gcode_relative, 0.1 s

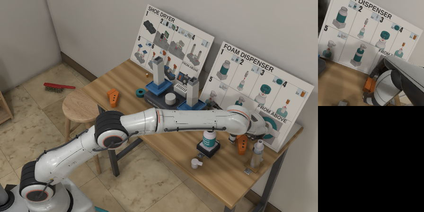R 765 -368 834, 3 18 -98, 99 -17 0, 34, tips 21 28 176, 22 105 178, 9 62 105, -14 57 93, -31 55 85. Base. Camera -96 -792 1966, 48 50 -72, 70 -72 -3

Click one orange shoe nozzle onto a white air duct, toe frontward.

G91 G1 X0.1 Y0.0 Z-2.0
